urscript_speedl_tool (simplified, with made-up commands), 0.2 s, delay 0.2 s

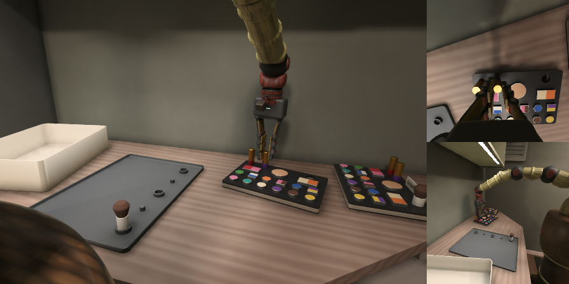R 177 282 761, 0 100 0, 87 0 -50, 17. Base. Camera 350, 1 31 95, 100 -2 0

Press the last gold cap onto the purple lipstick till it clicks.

speedl(in_tool([0.001, -0.002, 0.002, -0.01, -0.01, 0.00]), a=5)
rq_move(200)
set_base([0.000, 0.000, 0.00])
